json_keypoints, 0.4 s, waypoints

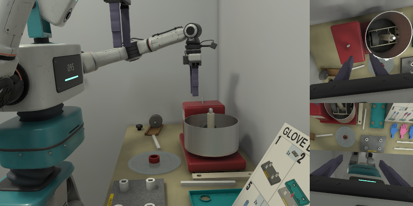R 300 56 1285, 0 0 -100, 0 -100 0, 128. L 531 386 1064, 0 0 -100, 7 -100 0, 56. Base. Camera 476 -790 1281, -10 97 -22, 99 9 -5
{"right": {"points": [299.8, 55.5, 1405.2, 299.7, 129.8, 1285.4, 299.8, -18.2, 1285.0]}, "left": {"points": [530.5, 386.1, 1184.0, 533.7, 348.0, 1064.0, 528.4, 423.9, 1064.0]}, "base": [0.0, 0.0, 0.000]}

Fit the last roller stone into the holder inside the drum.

{"right": {"points": [299.6, 55.6, 1405.2, 299.6, 129.8, 1285.4, 299.7, -18.2, 1285.1]}, "left": {"points": [448.7, 509.4, 1158.6, 450.3, 471.4, 1038.6, 448.5, 547.5, 1038.6]}}
